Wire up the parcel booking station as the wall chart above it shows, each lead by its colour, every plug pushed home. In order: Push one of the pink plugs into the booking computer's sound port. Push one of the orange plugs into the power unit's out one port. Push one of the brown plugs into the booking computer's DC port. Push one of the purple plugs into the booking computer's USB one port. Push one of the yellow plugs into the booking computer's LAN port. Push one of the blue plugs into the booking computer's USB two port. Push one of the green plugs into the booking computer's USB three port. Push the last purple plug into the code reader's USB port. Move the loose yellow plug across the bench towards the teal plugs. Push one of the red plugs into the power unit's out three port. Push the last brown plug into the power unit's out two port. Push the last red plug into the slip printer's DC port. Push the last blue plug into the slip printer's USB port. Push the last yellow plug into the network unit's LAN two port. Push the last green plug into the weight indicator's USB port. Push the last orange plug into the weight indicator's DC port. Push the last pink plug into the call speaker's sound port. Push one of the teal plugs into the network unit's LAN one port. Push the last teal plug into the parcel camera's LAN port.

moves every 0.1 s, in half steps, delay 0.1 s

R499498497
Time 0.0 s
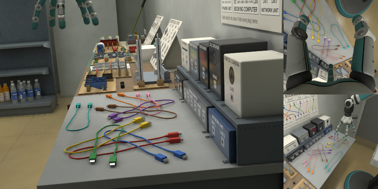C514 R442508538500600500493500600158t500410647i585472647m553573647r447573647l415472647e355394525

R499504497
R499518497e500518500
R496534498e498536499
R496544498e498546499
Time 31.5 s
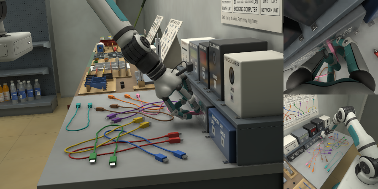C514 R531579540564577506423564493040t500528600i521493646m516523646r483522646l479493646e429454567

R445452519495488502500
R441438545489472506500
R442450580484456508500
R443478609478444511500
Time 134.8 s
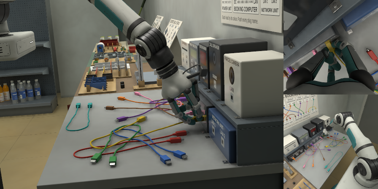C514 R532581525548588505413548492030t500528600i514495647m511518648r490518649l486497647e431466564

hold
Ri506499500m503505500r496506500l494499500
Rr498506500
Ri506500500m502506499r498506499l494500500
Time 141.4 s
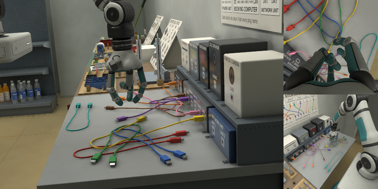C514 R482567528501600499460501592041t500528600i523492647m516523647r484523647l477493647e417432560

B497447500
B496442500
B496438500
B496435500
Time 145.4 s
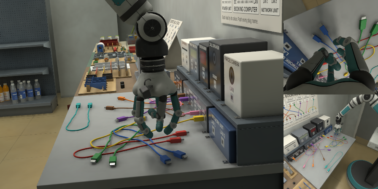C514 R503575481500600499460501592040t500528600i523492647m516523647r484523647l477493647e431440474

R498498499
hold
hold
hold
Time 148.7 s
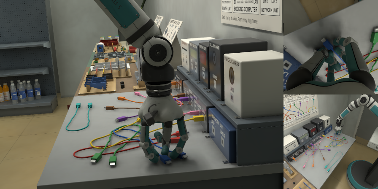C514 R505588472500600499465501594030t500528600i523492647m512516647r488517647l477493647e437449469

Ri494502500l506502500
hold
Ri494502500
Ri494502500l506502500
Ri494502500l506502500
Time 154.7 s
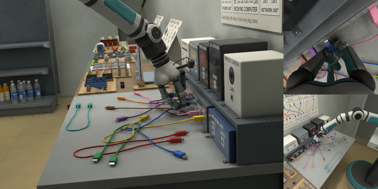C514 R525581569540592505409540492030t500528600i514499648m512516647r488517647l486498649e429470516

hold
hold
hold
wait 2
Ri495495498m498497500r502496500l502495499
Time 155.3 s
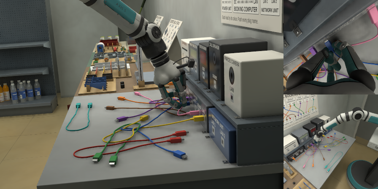C514 R525581570540592505409540492030t500528600i514499648m512516647r488517647l486498649e429470516

Ri493493497l501492499
Ri492493496l501490499
Ri490494495m498497499r503497499l504493498
Ri490498495m497496498r504497498l508499496
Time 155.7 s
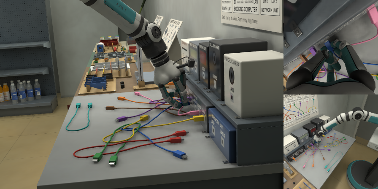C514 R526581569540592505409540492027t500528600i513494647m511514647r489514648l484491649e429470515

Ri489501495m497496498r506496497l510503495
hold
hold
R501496498i498505499m499499499r502499498
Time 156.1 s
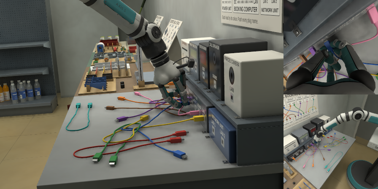C514 R525581569540592505409540492026t500528600i513493647m510513647r490514647l484491648e429470515

Ri497508498
Ri495509497m498498498r503497497
R499498497i492508495m496496497r504495497
Ri490505495m495494496r504494498
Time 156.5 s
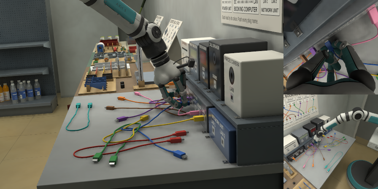C514 R526581570540591505409540492027t500528600i515499648m511515647r490515646l486492648e429470515

R503496497499502497500i488501494m494492495r504493498
R507496499
R509496499500502496500
R512494498500500494500i497495499m500497500r501498499
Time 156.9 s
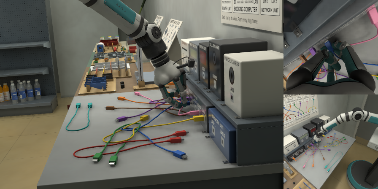C514 R526581570541591504409541492027t500528600i513499647m510515647r490515648l485492648e429471516

R513492499501500492500i495492498m500496500r502496497
R517490500502500490500i494492497m499494499
R519488501502500490500i492493496m497490497r503491496
R519486501503500488500i489495495m496487494r503487494
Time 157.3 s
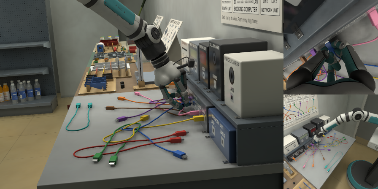C514 R527582569545589504411545492030t500528600i514495647m511518649r490518648l485495648e429471516

R519486501i488497495m497486494r501485494
hold
hold
hold
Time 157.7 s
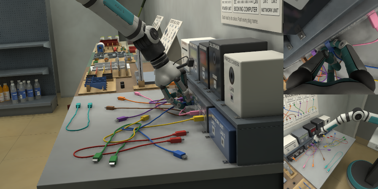C514 R528581569547588504412547492029t500528600i513492647m511516648r489517648l484494648e429471516

Ri506498500m504505500r496505500l494498500
Rr497505500
Rm504504500r496504500
Ri505497500m504505499r493501499l495498500
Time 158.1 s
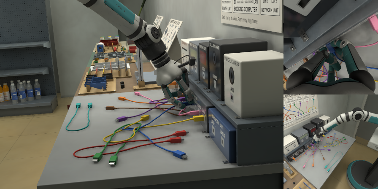C514 R530580570548588505413548492039t500528600i515493646m514521648r486525648l481494647e429471516

Ri506494501r492498499l494497502
Ri506491502m502502500r496497499l492494503
hold
hold
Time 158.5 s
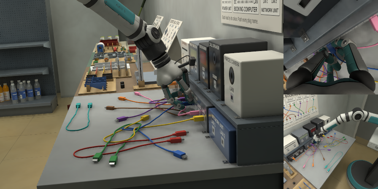C514 R530580570548587505413548492043t500528600i517492645m517525648r480522647l477494648e429471516

hold
R484482496
R463466491501504498500
R444448473504516502500i503500502m498497500r505500501l504501499
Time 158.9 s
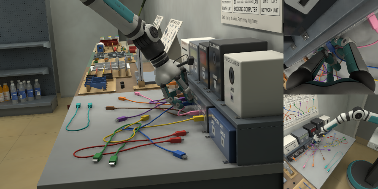C514 R527577569549587504413549493042t500528600i520486647m517524648r480521647l473489650e427465516

R436442450508530507500i502505501m499498500r505501501l504503498
R449458440509536510500i501505500r503501500
R473486461i501504499m501500499l501502498
Rl500501499
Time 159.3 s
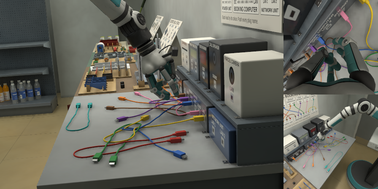C514 R517570559545589500412545513039t500528600i522491647m516522648r484522647l478492647e423451512

Rr499501499
R498496499
R497496497
R485498474503514503500
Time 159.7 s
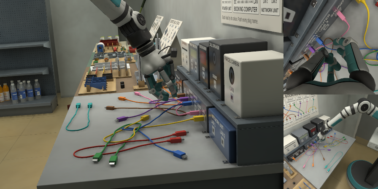C514 R517570559545589499411545513040t500528600i523492647m516523647r483523646l477493647e423451512

R466498441508532507500
R450498411513548512500
R442502392514558514500
R439504385515564517500
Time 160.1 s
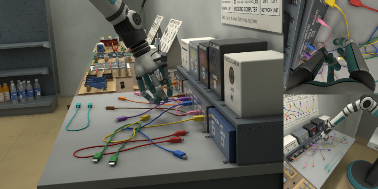C514 R507570543537593493417536544040t500528600i523492647m516523647r483523646l477493647e421443506

R438506382515566517500
R438506382515564517500
R438506382515564517500
R438506382515564517500
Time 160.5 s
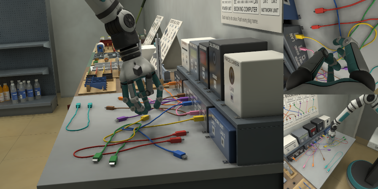C514 R494572518522597491444520580041t500528600i523492647m517523647r483523646l477493647e420434495

R439506380515564517500
R440506383515564517500
R440506387515562517500
R448506404514552514500
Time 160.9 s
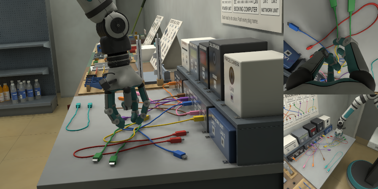C514 R481574494506600495486506599041t500528600i523492647m517523647r483523646l477493647e419429481

R458504423510540513500
R474500453505524509500
R489500480501510503500
hold
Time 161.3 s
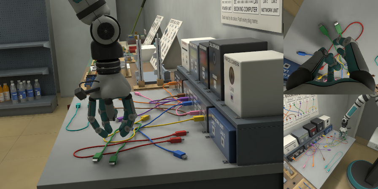C514 R475575483500600500505500600041t500528600i523492647m517523647r483523646l477493647e419427474

hold
hold
Rm498497499r503497500
Rm496494500r503495501
Rr503495501
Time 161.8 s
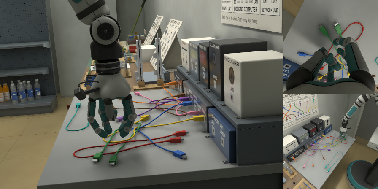C514 R475575483500600499505501600038t500528600i523492647m516521647r484522647l477493647e419427475

Rm497496500r503495500
hold
hold
hold
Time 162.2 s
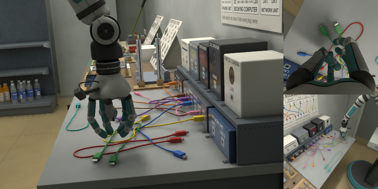C514 R475575483500600499505501600030t500528600i523492647m512516647r488516647l477493647e419427475

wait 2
R496520472500504500500
R496544451500508500500
R496552455
R497546480500502500500
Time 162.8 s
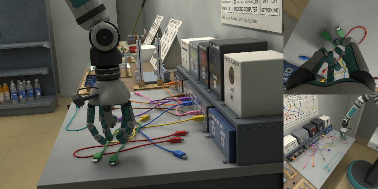C514 R475581477500600499509501600030t500528600i523492647m512516647r488516647l477493647e424431471

R498532495
R499520497
R499510497
hold
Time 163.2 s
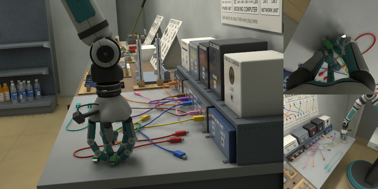C514 R475587475500600499509501600030t500528600i523492647m512516647r488516647l477493647e427435471

R498498499
hold
hold
hold
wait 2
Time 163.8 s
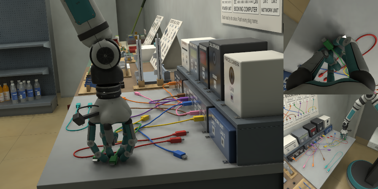C514 R475588475500600499509501600030t500528600i523492647m512516647r488516647l477493647e427435472

hold
Ri494502500l506502500
hold
Rl506502500
Ri494502500l506502500
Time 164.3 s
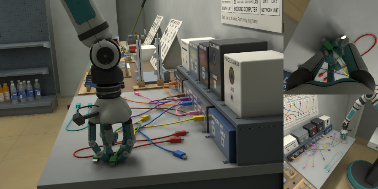C514 R475588475500600499509501600030t500528600i518494647m512516647r488516647l482494647e427435472

Ri494502500l506502500
hold
Ri493502498l506502498
Ri491503496l509502496
Ri489503495l511503494
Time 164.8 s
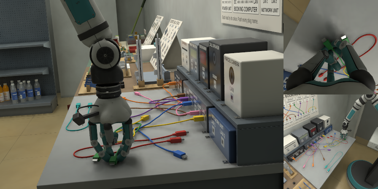C514 R475588475500600499509501600030t500528600i515496648m512516647r488516647l485496648e427435472

Ri488503494l513502493
Ri487502493l513501493
Ri487501493l513500493
R498494499
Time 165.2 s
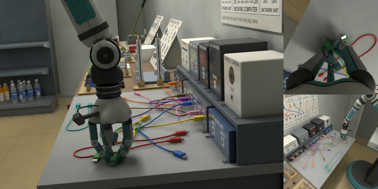C514 R475588475500600499509501600030t500528600i514497648m512516647r488516647l486497648e427435472

R499468502500496500500
R501438507499484497500
R505420519496460494500
R511420532490436492500
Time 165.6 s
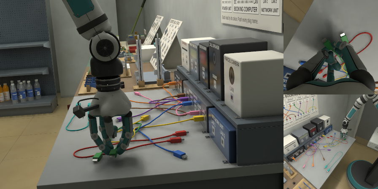C514 R476579477501600499500501600030t500528600i514497648m512516647r488516647l486497648e420428472

R517436548489422489500
R525456562489420489500
R528476574489422489500
R532490582489422489500
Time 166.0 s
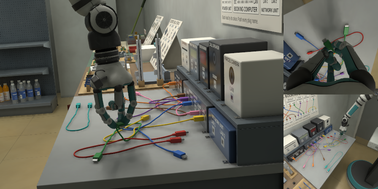C514 R480567488511599494448511584030t500528600i514497648m512516647r488516647l486497648e413423479

R534498587489420489500
R535500590491420490500
R539498602491422490500
R545498613491426490500
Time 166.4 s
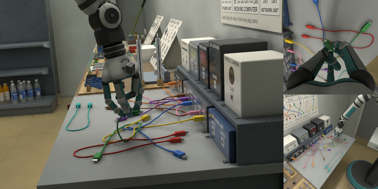C514 R488567507522598496411521540030t500528600i514497648m512516647r488516647l486497648e415427488

R549498619493446491500
R548498621498468495500
R547496623499482497500
R549498624501488498500
